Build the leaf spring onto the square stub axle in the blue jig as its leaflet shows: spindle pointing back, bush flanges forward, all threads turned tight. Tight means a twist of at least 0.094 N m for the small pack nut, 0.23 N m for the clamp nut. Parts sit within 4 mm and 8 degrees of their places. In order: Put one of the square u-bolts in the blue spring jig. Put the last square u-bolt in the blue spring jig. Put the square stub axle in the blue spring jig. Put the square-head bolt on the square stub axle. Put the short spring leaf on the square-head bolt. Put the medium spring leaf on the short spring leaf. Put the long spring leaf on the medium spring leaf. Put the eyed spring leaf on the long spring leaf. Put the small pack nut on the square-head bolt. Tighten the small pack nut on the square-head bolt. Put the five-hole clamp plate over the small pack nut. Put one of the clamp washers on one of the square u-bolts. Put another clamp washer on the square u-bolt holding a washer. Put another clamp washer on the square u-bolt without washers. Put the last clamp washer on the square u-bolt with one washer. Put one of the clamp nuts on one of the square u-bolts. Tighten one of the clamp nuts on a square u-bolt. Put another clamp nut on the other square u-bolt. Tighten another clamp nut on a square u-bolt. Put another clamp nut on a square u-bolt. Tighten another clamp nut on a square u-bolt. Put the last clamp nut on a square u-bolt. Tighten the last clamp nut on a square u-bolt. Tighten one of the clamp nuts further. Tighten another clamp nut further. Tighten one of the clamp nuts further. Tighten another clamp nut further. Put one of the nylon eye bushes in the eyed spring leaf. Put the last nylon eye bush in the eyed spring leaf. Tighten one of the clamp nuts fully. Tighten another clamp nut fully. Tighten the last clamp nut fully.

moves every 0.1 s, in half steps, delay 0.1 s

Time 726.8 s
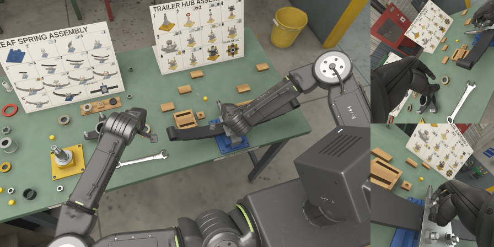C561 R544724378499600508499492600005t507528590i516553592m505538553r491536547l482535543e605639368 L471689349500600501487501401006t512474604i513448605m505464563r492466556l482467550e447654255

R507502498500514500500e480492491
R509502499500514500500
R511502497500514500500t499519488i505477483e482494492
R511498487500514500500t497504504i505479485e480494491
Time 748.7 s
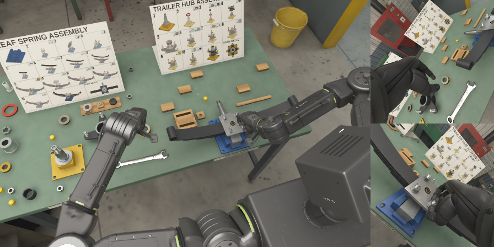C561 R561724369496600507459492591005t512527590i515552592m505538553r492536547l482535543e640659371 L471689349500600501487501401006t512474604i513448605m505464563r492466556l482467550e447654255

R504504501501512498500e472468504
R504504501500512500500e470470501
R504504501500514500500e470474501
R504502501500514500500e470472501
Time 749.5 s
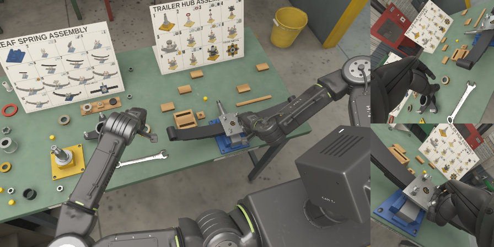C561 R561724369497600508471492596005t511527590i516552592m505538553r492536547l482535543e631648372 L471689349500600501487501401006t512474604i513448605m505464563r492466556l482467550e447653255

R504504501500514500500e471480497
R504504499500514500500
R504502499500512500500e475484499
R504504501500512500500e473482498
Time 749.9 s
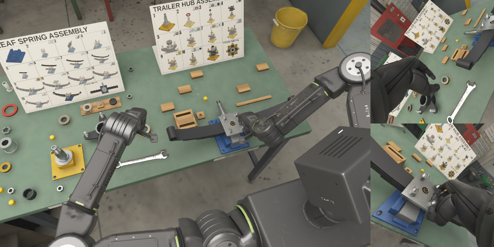C561 R561724369498600508478492597005t511527590i516552592m505538553r492536547l482535543e627644371 L471689349500600501487501401006t512474604i513448605m505464563r492466556l482467550e447654255

R504504501501512498500t509524483i505475482e473480498
R504502501501514498500e474484496
R504502501500514500500e475486494
R504502501500514500500e475486494
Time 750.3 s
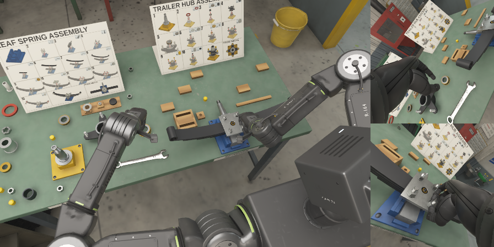C561 R561724369498600508483492598005t511527590i516552592m505538553r492536547l482535543e623641371 L471689349500600501487501401006t512474604i513448605m505464563r492466556l482467550e447654255

R504502499500514500500
R504502499500514500500e478488497
R504502499500512500500t510525482e477488495
R504502499500512500500
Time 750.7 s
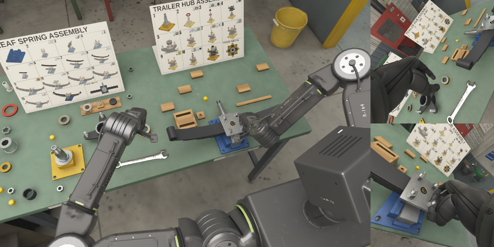C561 R561724369499600508490492599005t511527590i516552592m505538553r492536547l482535543e619639370 L471689349500600501487501401006t512474604i513448605m505464563r492466556l482467550e447654255

R504502499500514500500e478490495
R504502501500514500500
R503500499500500500500e498502499
hold
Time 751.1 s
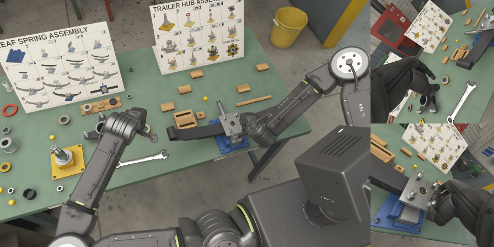C561 R561724369500600508497492600005t512527590i516552592m505538553r492536547l482535543e616636369 L471689349500600501487501401006t512474604i513448605m505464563r492466556l482467550e447654255

hold
hold
hold
R504500499500496500500t509524485i504477483e499494497
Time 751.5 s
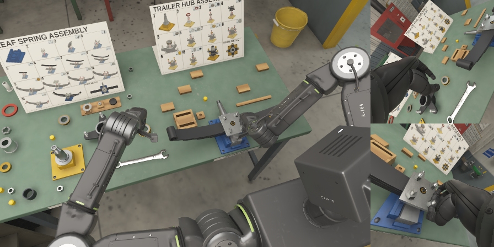C561 R561724369500600508495492600005t512527590i516552592m505538553r492536547l482535543e617637369 L471689349500600501487501401006t512474604i513448605m505464563r492466556l482467550e447654255

R504500499500490500500t505511494i501488494e501486496
R504500499500486500500t500499500i500500501e502480494
R504500499499486502500i500501500e502480494
R504500499499486502500t500498500i501502500
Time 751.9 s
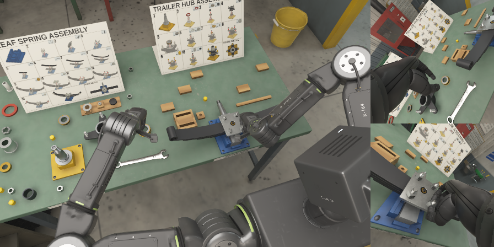C561 R561724369499600508488492599006t513526590i515552593m505538553r492536547l482535543e617635369 L471689349500600501487501401006t512474604i513448605m505464563r492466556l482467550e447654255

R504500499500488500500t499498500i500503500
Rt499496500i500504500
Rt500495500i499505499m500499504r500499504l500500502
Rt501497500i499503499m500499506r500499503l500499503
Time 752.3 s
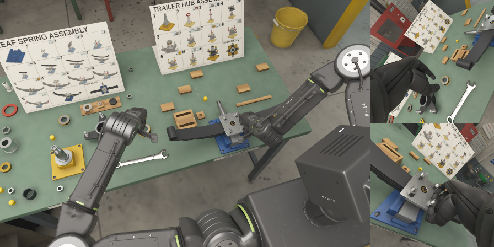C561 R562724369499600508482492598011t512523590i515556593m505538553r492536547l482535543e618633368 L471689349500600501487501401006t512474604i513448605m505464563r492466556l482467550e447654255

Rt502499500m500499507r500498506l500498505
R503490499m500500505r500500503l500499503
R503480499m500500504r500500503l500500503
R503472499r500500502
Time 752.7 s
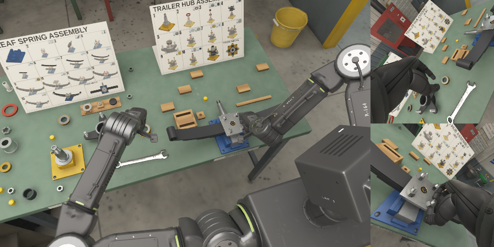C561 R562723369499600508482492598013t514521590i514558592m505536560r492534552l482533547e618633368 L471689349500600501487501401006t512474604i513448605m505464563r492466556l482467550e447654255

R503470499
R503478499r500499502l501499502
hold
hold
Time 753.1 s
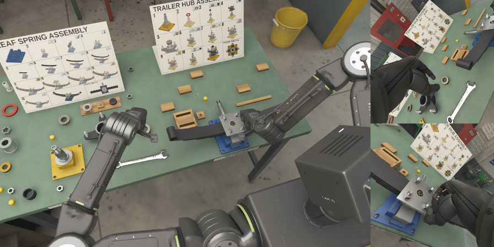C561 R562719369499600508482492598013t514521590i514558592m505536562r492534554l482533549e620630367 L471689349500600501487501401006t512474604i513448605m505464563r492466556l482467550e447654255

R503498499
hold
R503496499499496502500e502492494
R502488501501484503500
R500478506502470501500
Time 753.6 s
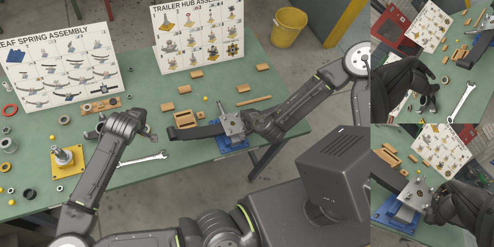C561 R561718369498600507480492598013t514521590i514558592m505536562r492534555l482532550e621629367 L471689349500600501487501401006t512474604i513448605m505464563r492466556l482467550e447654255

R498476512500462500500
R496478518500458500500e560496496
R495484523499456502500e566516502
R493488527499456502500e568526505
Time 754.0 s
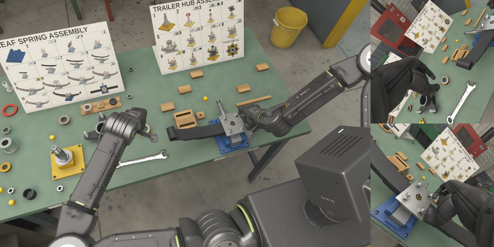C561 R561715371497600507462492592013t514521590i514558592m505536562r492534555l482532550e628626365 L471689349500600501487501401006t512474604i513448605m505464563r492466556l482467550e447654255

R493494529499456502500e563534505
R493498529500458500500e560534504
R492500531502458501500e549536503
R491504529499458502500e541534502
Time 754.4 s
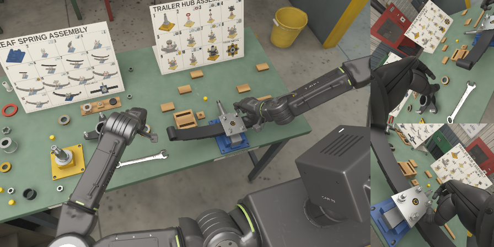C561 R559713377495600506436493577013t514521590i514558592m505536562r492534555l482532550e639631366 L471689349500600501487501401006t512474604i513448605m505464563r492466556l482467550e447654255

R492508527499456502500e532532504
R492512525499456502500e524526503
R496518520499460502500e515526505
R498520512499464502500e511524504
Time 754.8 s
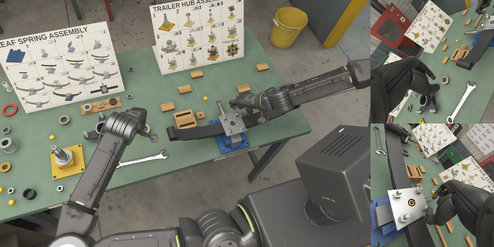C561 R557715381494600504418493557013t514521590i514558592m505536562r492534555l482532550e645636366 L471689349500600501487501401006t512474604i513448605m505464563r492466556l482467550e447654255

R500516506501476503500e507524504
R501510503501486503500e510520503
Re508518502
R503500499500498500500
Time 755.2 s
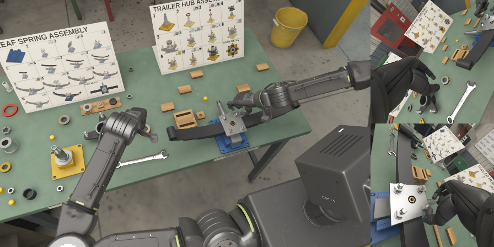C561 R557718383492600503411492545013t514521590i514558592m505536562r492534555l482532550e647640367 L471689349500600501487501401006t512474604i513448605m505464563r492466556l482467550e447654255

hold
hold
hold
R503514497
R503526497500502500500
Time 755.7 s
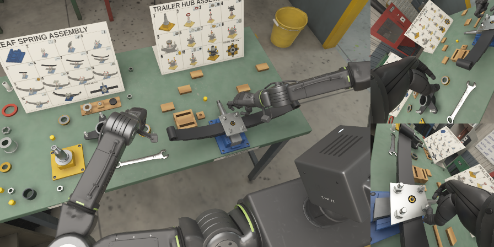C561 R557718383492600503411492544013t514521590i514558592m505536562r492534555l482532550e647641367 L471689349500600501487501401006t512474604i513448605m505464563r492466556l482467550e447654255

R504532499
R504528499
R503516499
hold
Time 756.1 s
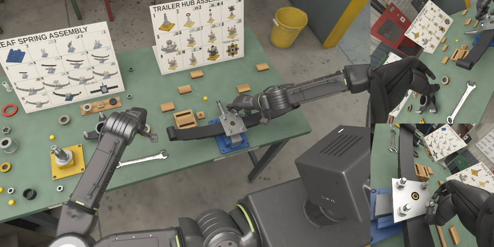C561 R557723383493600503411492545013t514521590i514558592m505536562r492534555l482532550e647645368 L471689349500600501487501401006t512474604i513448605m505464563r492466556l482467550e447654255

hold
hold
Rt500505500i500495500
hold
Rt501504500i501495500
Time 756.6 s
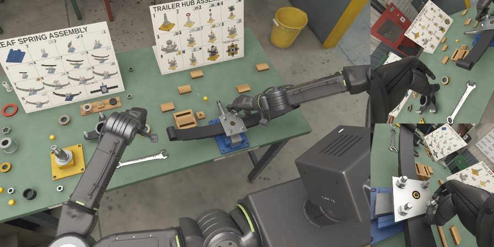C561 R557724383493600503411492545013t514521590i514558592m505537562r492534555l482532550e647646368 L471689349500600501487501401006t512474604i513448605m505464563r492466556l482467550e447654255

Rt501502500i501495500
Ri501495500
Ri500500499
Rt501507496i502490494m500500499r500500499l500501499
Rt502517491i504482488m500500498r500500498l500500498
Rt503523485i505476482m500500497r500500497
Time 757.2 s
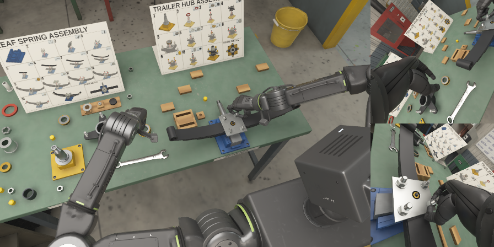C561 R557724383493600503411492545006t515526591i515553592m505536561r492534555l482532550e647646368 L471689349500600501487501401006t512474604i513448605m505464563r492466556l482467550e447654255

Ri505477483l501500498
Rt504524484i506476482m500500497r500500498l501500498
Rr500500498
Rm500500497r500500498l500500498
Ri506475481r500500498l500500498
hold
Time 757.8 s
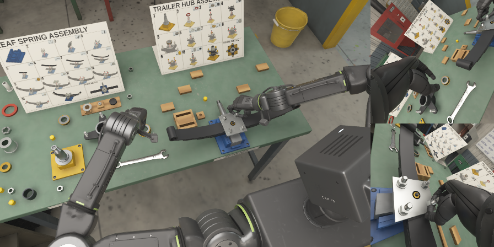C561 R557724383493600503411492545004t514527590i515552592m505537556r492534551l483533546e647646368 L471689349500600501487501401006t512474604i513448605m505464563r492466556l482467550e447654255

Rm500500498r500500498l500500498
hold
hold
Rm500501499r499501499l500501499
hold
hold
hold
Rm500500499r500501499l500501499
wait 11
R501502498503512499500
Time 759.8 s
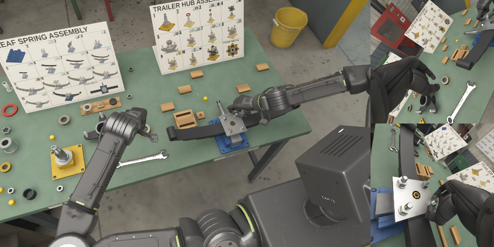C561 R557724383493600503411492545005t514527590i515552592m506537552r492535547l482535543e647646368 L471689349500600501487501401006t512474604i513448605m505464563r492466556l482467550e447654255

R501504498503524499500
R503504499503532499500
R503504499502534501500
R503504499500534500500
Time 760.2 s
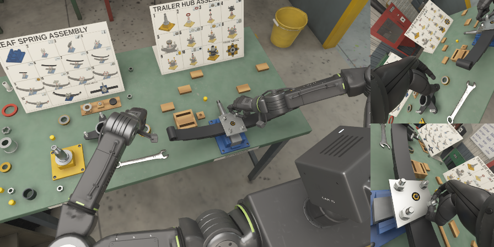C561 R557724383494600505418492556005t513527590i515552592m506537552r492535547l482535543e647649368 L471689349500600501487501401006t512474604i513448605m505464563r492466556l482467550e447654255

R502504501500536500500
R504504501500536500500
R504504501500534500500
R504504501500528500500
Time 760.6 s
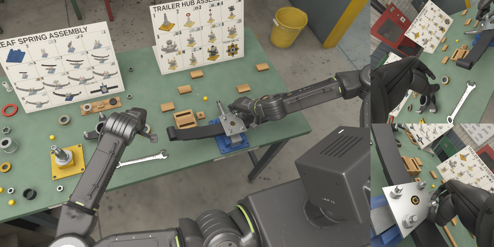C561 R557724383495600506431492572005t510527590i516552592m506537552r492535547l482535543e646652369 L471689349500600501487501401006t512474604i513448605m505464563r492466556l482467550e447654255

R506504502500522500500
R506504502500516500500t510524483r500501500
R506504502500514500500
R506504502500514500500
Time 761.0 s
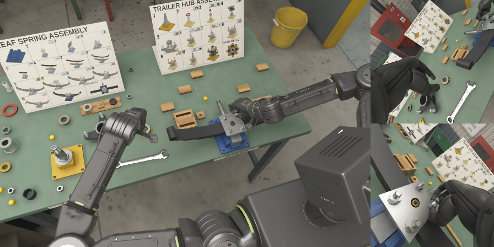C561 R556724382496600507440492579005t508527590i516552592m506537552r492535547l482535543e643654370 L471689349500600501487501401006t512474604i513448605m505464563r492466556l482467550e447654255

R506504502500514500500
R506504502500514500500
R508504502500514500500t512524482
R508504502500514500500e489500503
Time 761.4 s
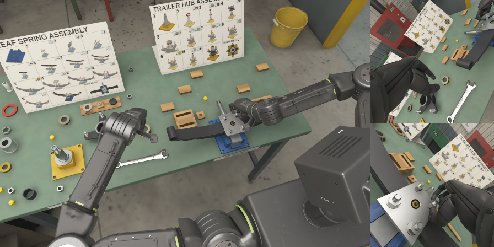C561 R556724382496600507445492583005t507527590i516552592m506537552r492536547l482535543e642655371 L471689349500600501487501401006t512474604i513448605m505464563r492466556l482467550e447654255

R508504502500514500500e489500503
R508504502500514500500e489502503
R508504502500516500500t514525482e491504503
R508504502500516500500e491504503
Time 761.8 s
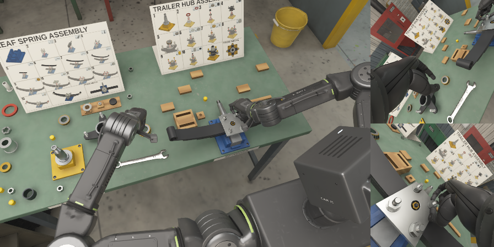C561 R556724382497600507451492587005t507527590i516552592m506537552r492536547l482535543e640654371 L471689349500600501487501401006t512474604i513448605m505464563r492466556l482467550e447654255

R508504502500516500500
R507504504500514500500
R512502502500514500500t499517488
R515500492500512500500t497504503i505478483
